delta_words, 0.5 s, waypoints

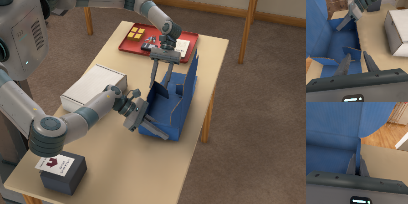R 40 1080 925, 79 56 -24, -29 0 -96, 9. L 14 1066 1182, -23 62 -75, -96 0 29, 50. Base. Camera 1106, -1 70 71, 100 1 0

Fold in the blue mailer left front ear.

R down 2 tipright 1 close 9 L left 12 down 3 near 26 tipaway 0 close 16 B500500500
